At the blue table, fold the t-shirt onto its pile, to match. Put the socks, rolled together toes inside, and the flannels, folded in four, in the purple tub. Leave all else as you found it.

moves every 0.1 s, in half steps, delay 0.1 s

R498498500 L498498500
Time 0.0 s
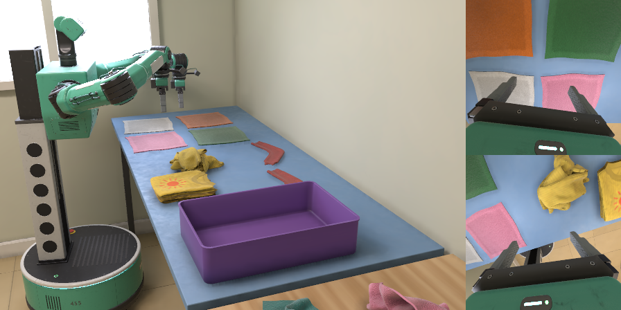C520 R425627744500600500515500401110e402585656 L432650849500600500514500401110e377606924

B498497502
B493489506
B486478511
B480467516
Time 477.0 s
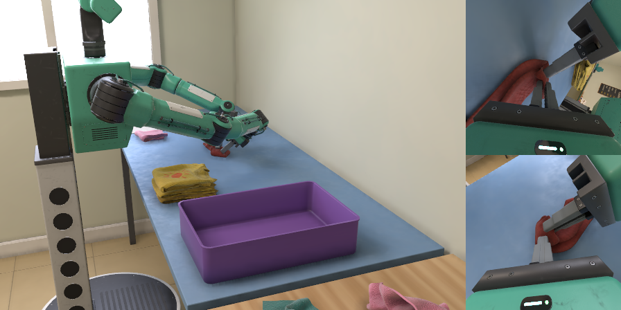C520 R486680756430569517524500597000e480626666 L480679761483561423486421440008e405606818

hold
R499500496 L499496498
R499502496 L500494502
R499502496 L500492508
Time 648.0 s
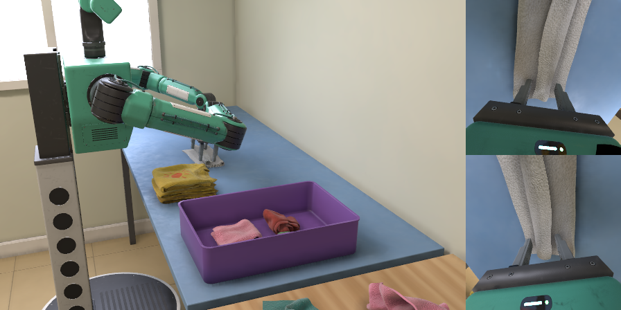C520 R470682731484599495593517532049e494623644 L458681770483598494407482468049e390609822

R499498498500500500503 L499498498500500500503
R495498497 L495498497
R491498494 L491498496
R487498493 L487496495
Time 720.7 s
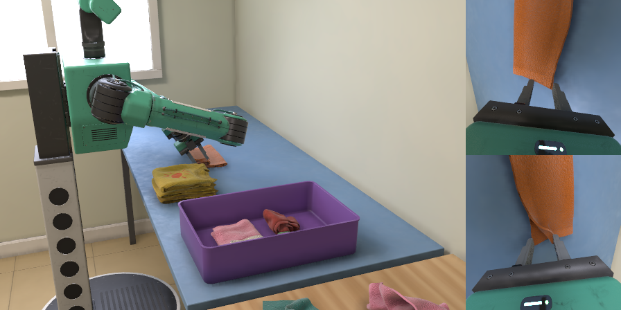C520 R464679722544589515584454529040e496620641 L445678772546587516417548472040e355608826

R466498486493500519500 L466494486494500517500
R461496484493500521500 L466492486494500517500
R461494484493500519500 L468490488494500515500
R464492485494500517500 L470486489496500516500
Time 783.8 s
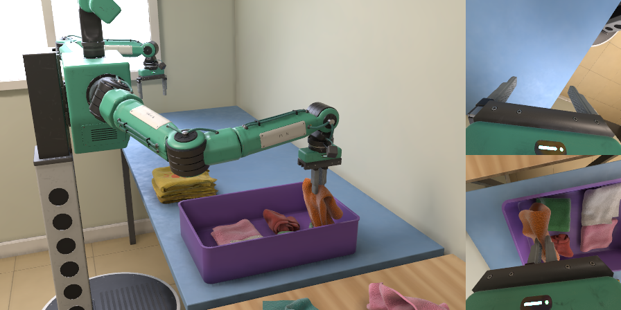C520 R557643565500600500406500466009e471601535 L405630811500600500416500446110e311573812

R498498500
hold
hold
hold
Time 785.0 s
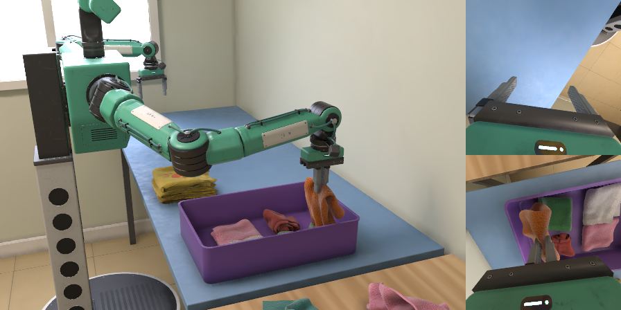C520 R560643565500600500406500467009e473602537 L405630810500600500416500446110e311573812

R521496505
R521496505
R518498504500502500500
R514498503
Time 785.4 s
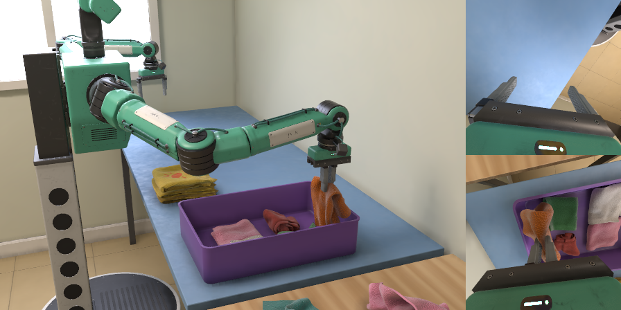C520 R565642566500600500405500467009e477603541 L405630811500600500416500446110e311573812

hold
hold
R499498498
hold
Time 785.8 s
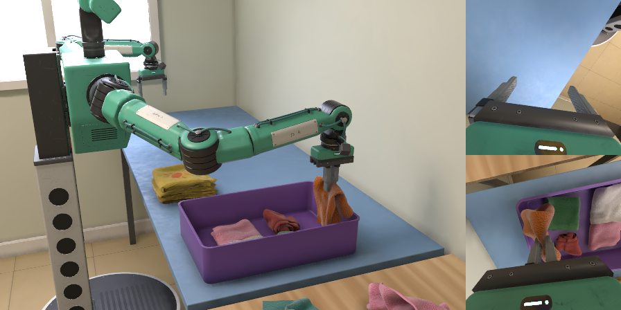C520 R566642566500600500405500467009e478603542 L405630810500600500416500446110e311573812

hold
hold
hold
hold
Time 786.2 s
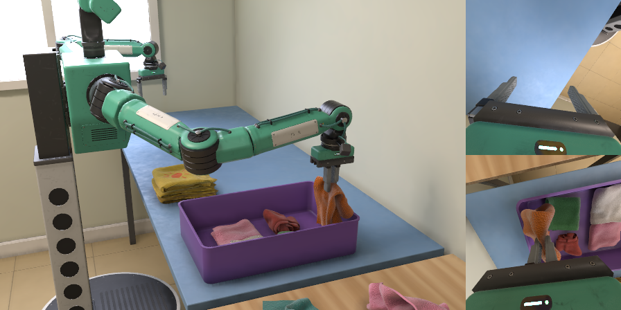C520 R566642566500600500405500467009e478603542 L405630811500600500416500446110e311573812

hold
hold
hold
hold
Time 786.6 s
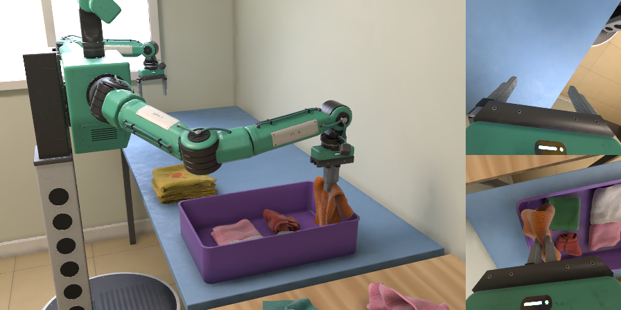C520 R566642566500600500405500467009e478603542 L405630810500600500416500446110e311573812

hold
hold
hold
hold
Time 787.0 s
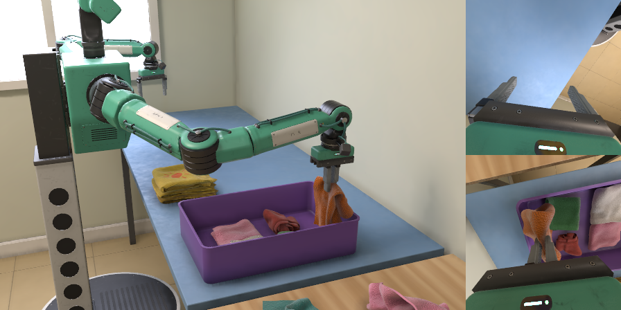C520 R566642566500600500405500467009e478603542 L405630810500600500416500446110e311573812

hold
hold
hold
hold
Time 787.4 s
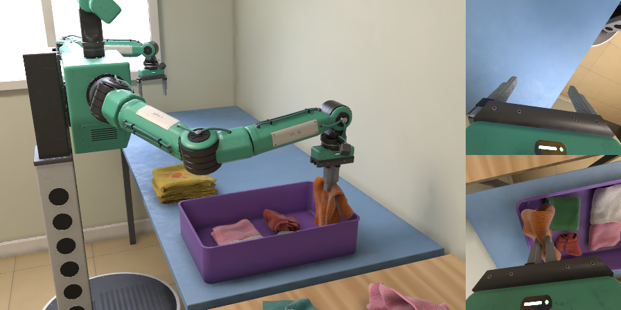C520 R566642566500600500405500467009e478603542 L405630810500600500416500446110e311573812

hold
hold
hold
hold
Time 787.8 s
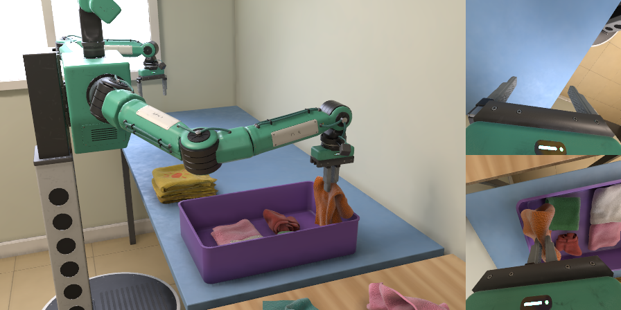C520 R566642566500600500405500467009e478603542 L405630810500600500416500446110e311573812

hold
R495478503500498500500
R490458506500494500500e502482499
R487448509500492500500
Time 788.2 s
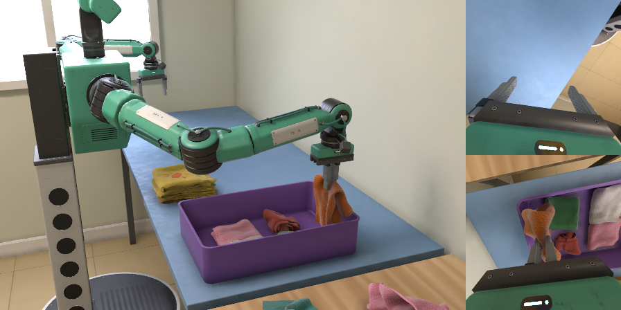C520 R565638567500600500406500465009e478601542 L405630810500600500416500446110e311573812

R485448513500490500500
R484450515500488500500
R483454519500486500500
R480464524500482500500
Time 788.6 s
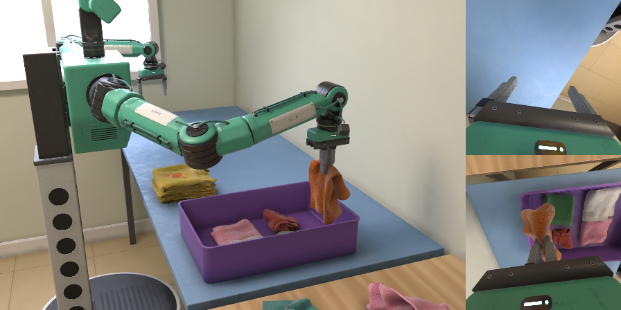C520 R562628570500600500410500457009e478598541 L405630810500600500416500446110e311573812

R478474530500478500500
R475480537500476500500
R470482546500474500500
R467482554500472500500
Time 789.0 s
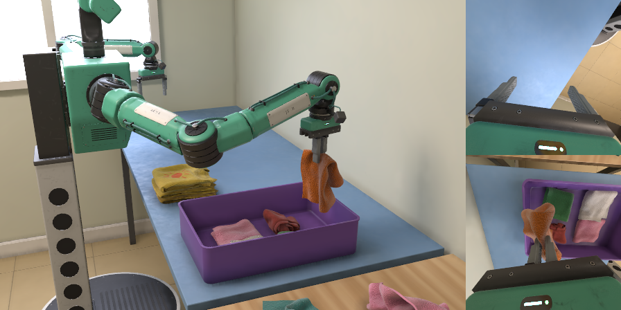C520 R557623579500600500419500442009e478598541 L405630810500600500416500446110e311573812

R465484561502470500500
R463486569502468500500e507492506
R459488575500468500500e509482506
R457490576500466500500e512490511
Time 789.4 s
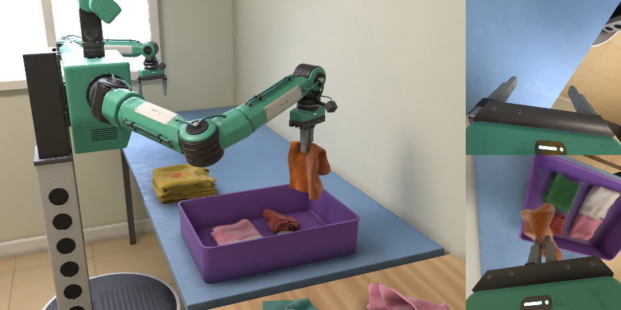C520 R549621593501600500434500425009e479596542 L405630810500600500416500446110e311573812

R457492576502466500500e513494513
R459496575502466500500e517488516
R460498573500466500500e518490519
R458502574500466500500e523498526
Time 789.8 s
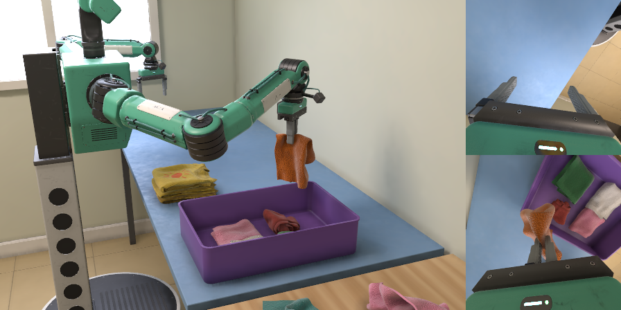C520 R541620610501600500455500411009e482594545 L405630811500600500416500446110e311573812

R457506576500466500500e523490526
R459508575500466500500e524488528
R459510575502466500500
R460514573502468500500
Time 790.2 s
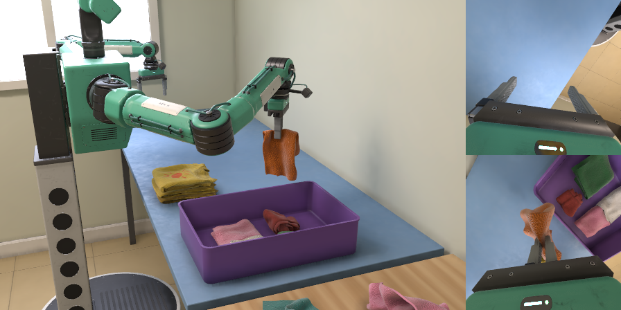C520 R532622627501600500478500402009e487593550 L405630811500600500416500446110e311573812

R460516571500468500500
R466518566500468500500
R469518562500470500500
R470518555500472500500
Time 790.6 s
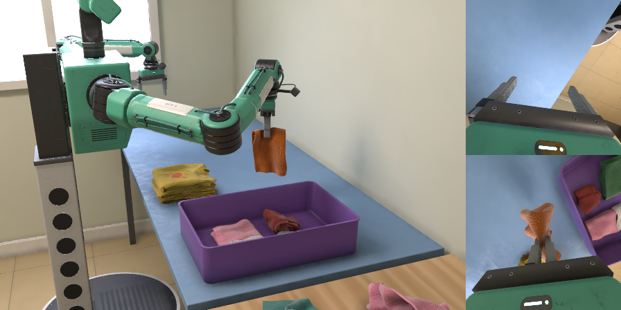C520 R524626642500600500501500400009e492596559 L405630811500600500416500446110e311573812

R473522551500474500500
R477530546500478500500
R480536542500482500500
R483540537502484500500
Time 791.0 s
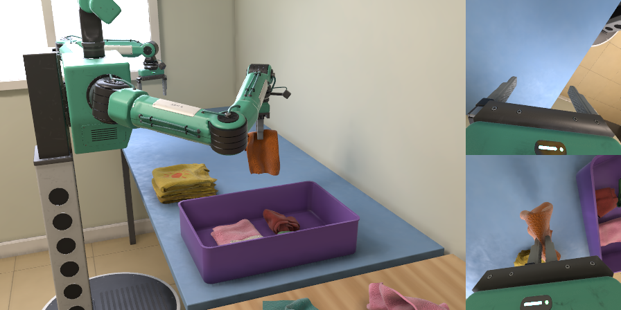C520 R520633653500600500517500402009e496599566 L405630811500600500416500446110e311573812

R484544533502484500500e508516525
R485544529500484500500
R486540525500486500500
R489538522500488498500
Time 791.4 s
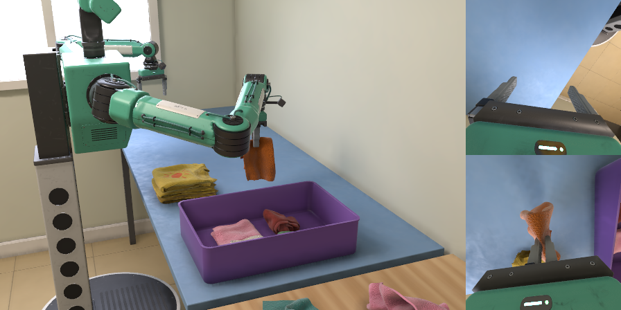C520 R517643660500600500528500404009e497603571 L405630811500600500416500446110e311573812

R491534519500490498500
R495518511500494500500
R498504501
hold
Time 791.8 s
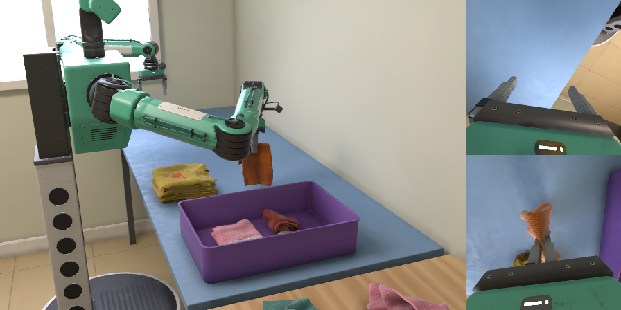C520 R516648663500600500532500405009e498606573 L405630811500600500416500446110e311573812

hold
hold
R499498498500498500500
hold
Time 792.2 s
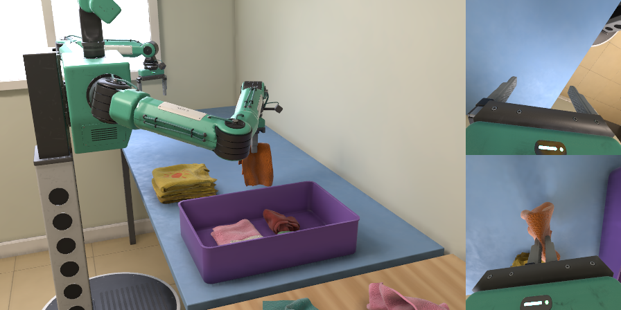C520 R516647663500600500532500405009e498606573 L405630811500600500416500446110e311573812

hold
hold
hold
hold
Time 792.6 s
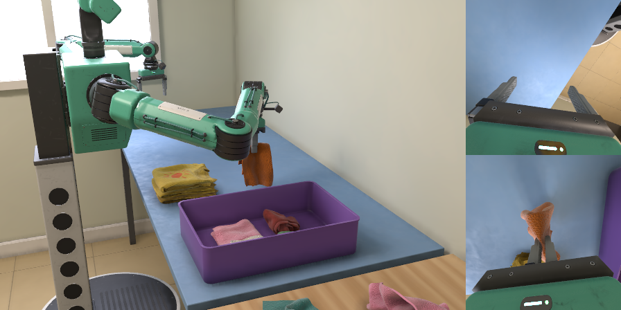C520 R516647663500600500532500405009e498606573 L405630811500600500416500446110e311573812

hold
hold
hold
hold
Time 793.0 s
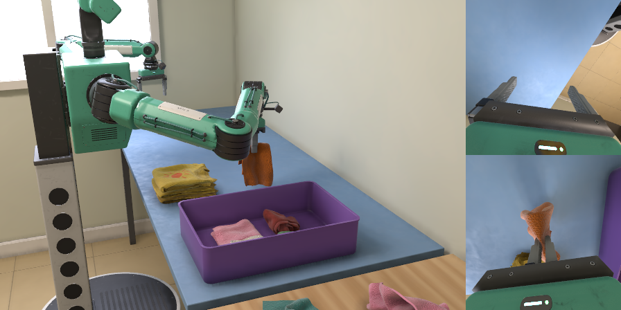C520 R516647663500600500532500405009e498606573 L405630811500600500416500446110e311573812

hold
R500500492497498497500
R503500488493498496500
R504502484489498495500
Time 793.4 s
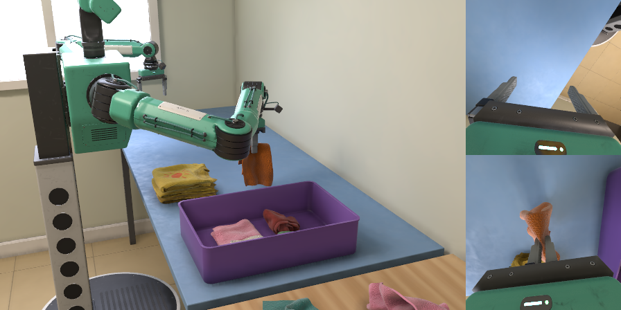C520 R516648662501600497533497406009e498605573 L405630811500600500416500446110e311573812

R504502484487498495500
R501504486485498494500e508482510
R501506486483500494500e510478517
R503508488483500494500e511476521
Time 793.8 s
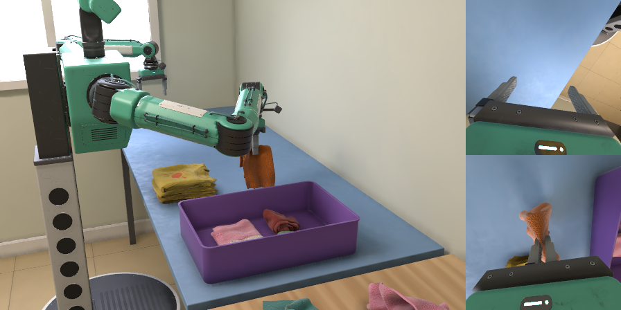C520 R517649659505599487533486407009e499602576 L405630811500600500416500446110e311573812

R502510492481500493500e513468522
R499510494479500493500e515464530
R499512498479498493500e516464537
R497518503479498493500e516466543
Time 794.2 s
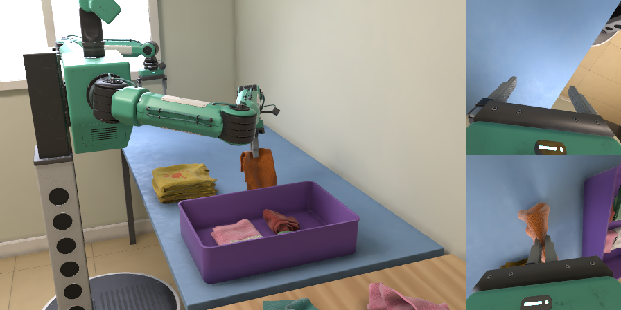C520 R517652658510596473532471410009e502595582 L405630811500600500416500446110e311573812

R494522509481500493500e516472553
R492522515481500493500e515474557
R491520519485500492500e513470557
R491516522e509476547
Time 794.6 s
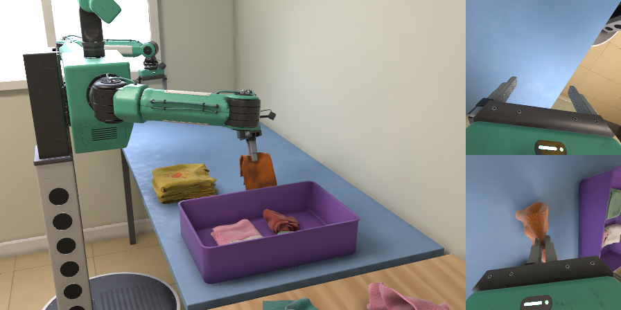C520 R516657662514591460530458415009e505589593 L405630811500600500416500446110e311573812

R487514528500500500500e506488534
R486510532503500503500
R485510537506500501500
R484506539506500501500
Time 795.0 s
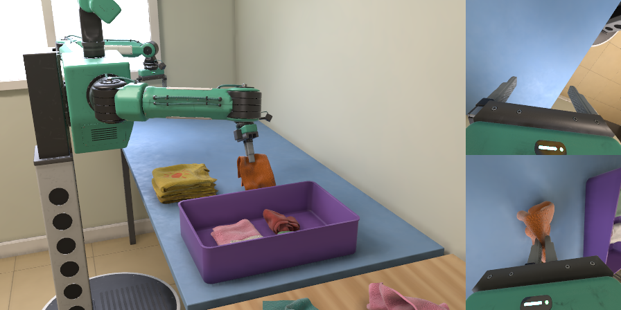C520 R513660669514591462531460414009e506588600 L405630811500600500416500446110e311573812

R485504537504500501500
R486502534504500501500
R487502530
R492500517502500500500
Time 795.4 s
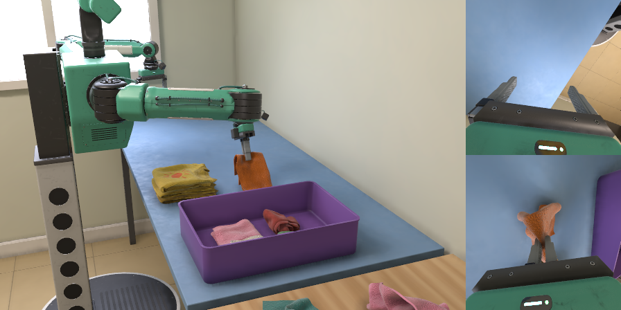C520 R510661677513593464531462413009e507590607 L405630811500600500416500446110e311573812

hold
hold
hold
hold
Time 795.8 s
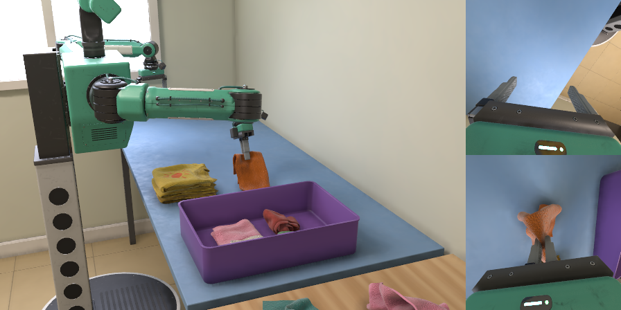C520 R510661678513593465531463413009e507590607 L405630811500600500416500446110e311573812

hold
hold
R499500496
hold
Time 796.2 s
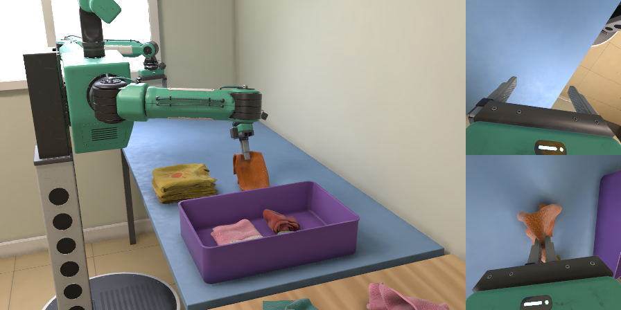C520 R510661678513593465531462413009e507590607 L405630811500600500416500446110e311573812

hold
hold
hold
hold
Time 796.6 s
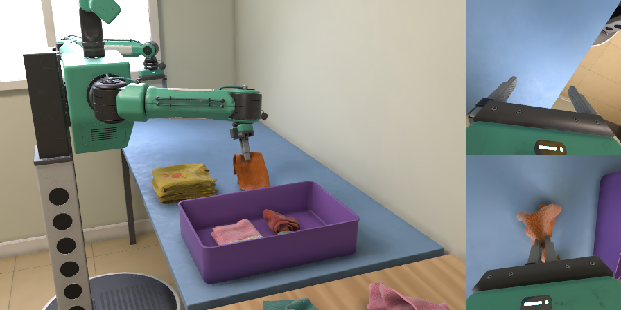C520 R510661678513593465531462413009e507590607 L405630811500600500416500446110e311573812

hold
hold
R498498500502500500500
R498498501506500501500
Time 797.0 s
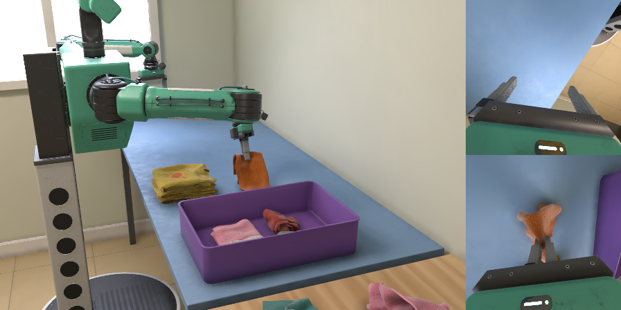C520 R510661678513593465531463412009e507591607 L405630811500600500416500446110e311573812

R498498501506500501500
R498498500506500501500
R498498501507500504500
R498498501509500504500
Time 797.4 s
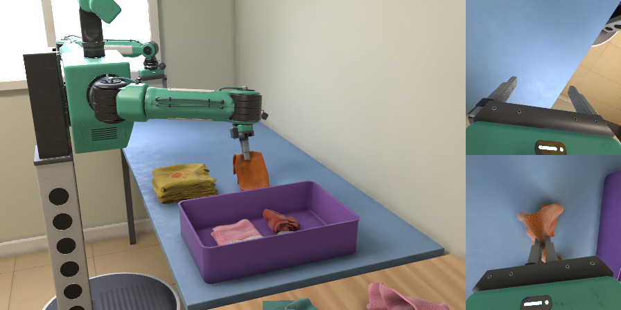C520 R510661678511595469532467411008e507591605 L405630811500600500416500446110e311573812

R498498501510500502500
R498498501510500502500
R498500501509500504500
R498500501509500504500
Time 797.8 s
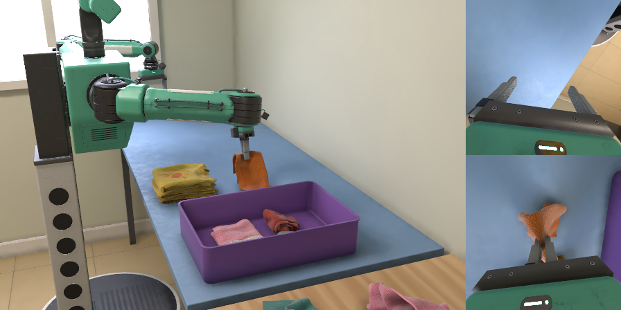C520 R510661679509597475532474409008e506592602 L405630811500600500416500446110e311573812

R498498501512500503500e498500489
R498498500512500503500
R498498500511502505500
R498500500511500505500
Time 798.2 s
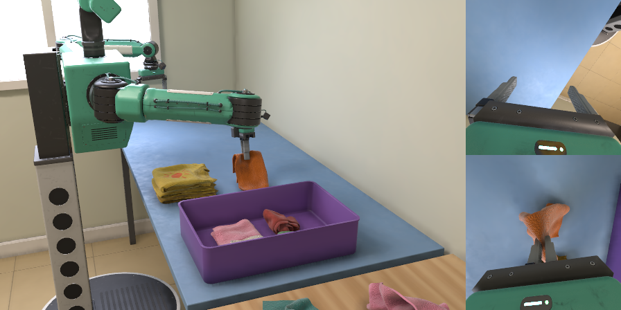C520 R509661680506598483532482407008e506592598 L404630811500600500416500446110e311573812

R498500500512500503500
R498498500514500503500
R498498501513500505500
R498498500513500505500
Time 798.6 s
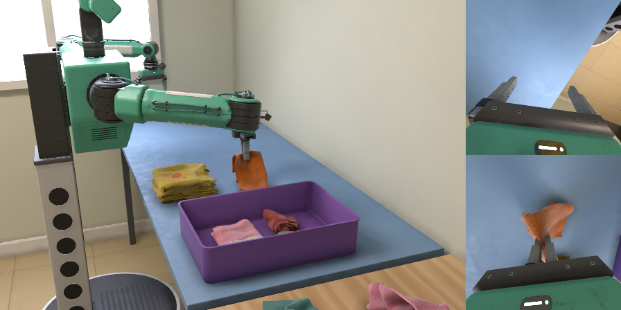C520 R509661680503600491533491406008e505594594 L405630811500600500416500446110e311573812

R498500500514500503500
R498500500514500503500
R498500500513500505500
R498498500513500505500
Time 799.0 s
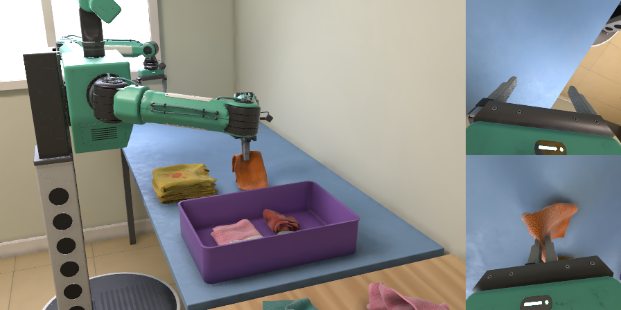C520 R509661681500600501533501406008e504596589 L405630811500600500416500446110e311573812

R499500498513502505500
R499500498513502505500
R499500498514500503500
R500498498514500503500
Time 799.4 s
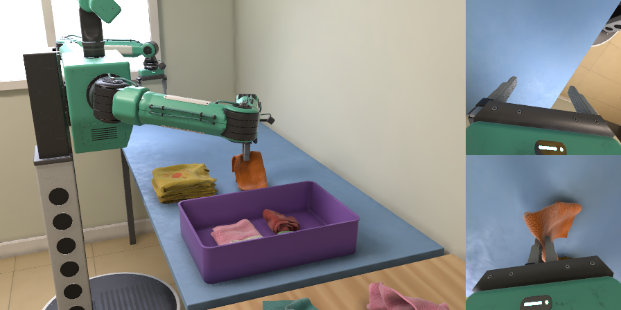C520 R509662681497599510532510406008e502598584 L405630811500600500416500446110e311573812

R500500498513500505500
R499500498513500505500
R499502498510500502500
R499504496506500501500
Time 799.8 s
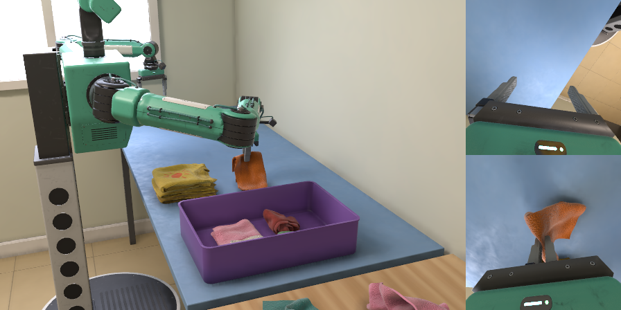C520 R509662681494598518532519407008e501600580 L405630811500600500416500446110e311573812

R501514488
R504522482500500500500e496502489
R505528479498500500500
R505528481498500500500
